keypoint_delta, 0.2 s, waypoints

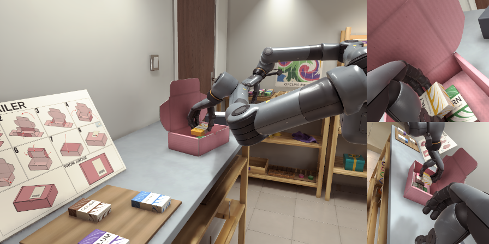R 309 226 1316, -12 99 -7, -84 -14 -53, 40, tips 16 19 124, 26 75 125, 6 75 124, -15 75 120. L 79 298 1137, -3 100 4, 78 5 -62, 47, tips 16 -14 123, 26 -77 124, 6 -77 124, -15 -76 121. Base. Camera 1240, 0 24 97, 100 1 0

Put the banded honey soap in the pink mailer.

R500500499504500504496499499t500500500i500500500m500500500r500499500 L501537502489500509511501491t500486498i499507499m500504499r500502500 B500500500
